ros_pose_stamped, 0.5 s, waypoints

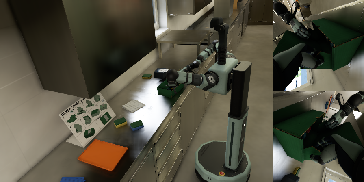R 499 -57 1019, 83 4 -56, 0 100 8, 30, tips 13 16 104, 18 59 105, 4 59 105, -10 58 102. L 493 145 1015, 83 3 -56, -8 99 -7, 0, tips 13 -34 103, 17 -46 104, 4 -46 103, -11 -45 102. Base. Camera -569 1589 1975, 62 -62 -48, -75 -65 -14
right_pose: {position: {x: 0.4987, y: -0.0572, z: 1.0186}, orientation: {x: 0.020, y: 0.884, z: 0.035, w: 0.466}}
right_gripper: {position: 0.0298}
right_thumb: {thumb_x: 0.0131, thumb_y: 0.0165, thumb_z: 0.1036}
right_index: {index_x: 0.0175, index_y: 0.0589, index_z: 0.1049}
right_middle: {middle_x: 0.0039, middle_y: 0.0588, middle_z: 0.1048}
right_ring: {ring_x: -0.0104, ring_y: 0.0580, ring_z: 0.1020}
left_pose: {position: {x: 0.4929, y: 0.1452, z: 1.0153}, orientation: {x: -0.053, y: 0.882, z: -0.013, w: 0.467}}
left_gripper: {position: 0.0000}
left_thumb: {thumb_x: 0.0129, thumb_y: -0.0345, thumb_z: 0.1025}
left_index: {index_x: 0.0174, index_y: -0.0463, index_z: 0.1043}
left_middle: {middle_x: 0.0038, middle_y: -0.0462, middle_z: 0.1033}
left_ring: {ring_x: -0.0106, ring_y: -0.0445, ring_z: 0.1021}
base: {forward: 0.0000, left: 0.0000, turn_left: 0.000}

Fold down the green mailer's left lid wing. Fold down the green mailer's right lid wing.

right_pose: {position: {x: 0.4569, y: -0.0749, z: 1.0423}, orientation: {x: 0.032, y: 0.888, z: 0.040, w: 0.457}}
right_gripper: {position: 0.0386}
right_thumb: {thumb_x: 0.0131, thumb_y: 0.0125, thumb_z: 0.1044}
right_index: {index_x: 0.0176, index_y: 0.0659, index_z: 0.1053}
right_middle: {middle_x: 0.0038, middle_y: 0.0667, middle_z: 0.1050}
right_ring: {ring_x: -0.0104, ring_y: 0.0667, ring_z: 0.1020}
left_pose: {position: {x: 0.4927, y: 0.1449, z: 1.0148}, orientation: {x: -0.053, y: 0.883, z: -0.013, w: 0.466}}
left_thumb: {thumb_x: 0.0142, thumb_y: -0.0425, thumb_z: 0.0995}
left_index: {index_x: 0.0171, index_y: -0.0406, index_z: 0.1022}
left_middle: {middle_x: 0.0038, middle_y: -0.0466, middle_z: 0.1031}
left_ring: {ring_x: -0.0107, ring_y: -0.0424, ring_z: 0.1013}
